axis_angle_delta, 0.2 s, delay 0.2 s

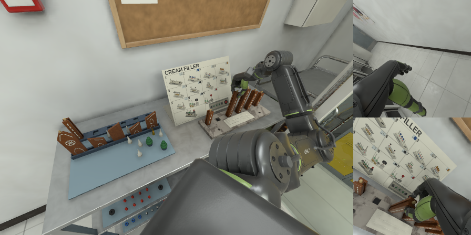R 168 -680 175, -3 0 -100, 89 -45 -2, 10, tips 16 28 124, 16 62 125, 7 45 63, -10 43 56, -22 41 51. L 268 482 256, 1 1 -100, -85 -53 -1, 96, tips 15 12 123, 21 -106 124, 4 -106 125, -13 -107 122, -28 -104 102. Base. Head -52 46. Camera 69 -64 566, 43 -55 -72, -79 -61 0

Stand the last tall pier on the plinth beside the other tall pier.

right position: 0.0 0.0 0.0; gripper: 1.3; thumb: 0.0 -0.3 0.0; index: 0.0 0.3 0.0; middle: 0.0 0.0 0.0; ring: 0.0 -0.1 0.0; little: 0.1 -0.1 0.0
left position: 0.0 0.0 0.0; rotation: -0.57 0.82 0.02 0.1
base: 0.0 0.0 0.0
